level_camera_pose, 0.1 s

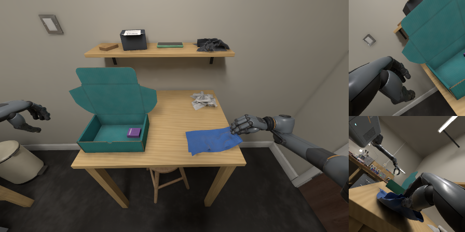R 283 466 405, -78 63 0, -63 -78 -1, 0, tips 17 41 124, 24 55 126, 6 50 126, -13 48 121. L -482 333 332, -1 96 26, 0 26 -96, 32, tips 17 -23 124, 26 -71 124, 6 -71 124, -15 -71 121. Base. Head 0 42. Camera 1301, 0 67 74, 100 0 0
R571616351422563500437422499000t500500500i500500500m500500500r500500500 L379583333499596526500526404032t500500500i500500500m500500500r500500500 B500500500 E500500

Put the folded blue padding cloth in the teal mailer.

R568610351426567500433426499000t504532486i499480491m500489494r499500500 L379583333499596526500526404031i500501501m500501500 E499500
